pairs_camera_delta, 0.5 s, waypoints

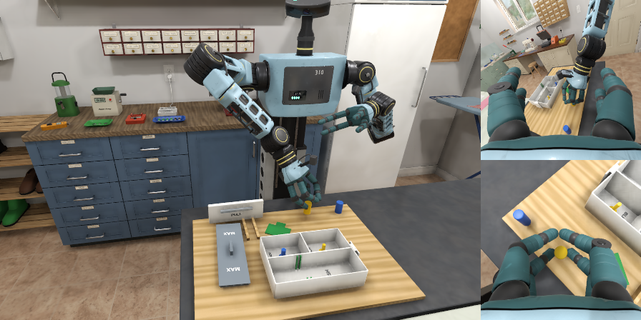R 219 125 852, 52 86 0, -58 35 -73, 0, tips 19 -11 128, 19 5 127, -19 16 131, -19 -17 131. L 304 -106 853, -80 39 -45, -50 -2 87, 112, tips 19 66 131, 19 -66 131, -19 -66 131, -19 66 131. Base. Camera 571, 0 -89 -45

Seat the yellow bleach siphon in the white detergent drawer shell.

R: position x=-3 y=-95 z=-52 rotation rx=+1.6 ry=+2.8 rz=+0.0 grip=-1 thumb thumb_x=+0 thumb_y=+0 thumb_z=+0 index index_x=+0 index_y=+0 index_z=-1 middle middle_x=+0 middle_y=-12 middle_z=-4 ring ring_x=+0 ring_y=+12 ring_z=-4 | L: position x=+0 y=+0 z=+0 rotation rx=-0.1 ry=+0.0 rz=+0.0 | base forward=+0 left=+0 turn_left=+0.0
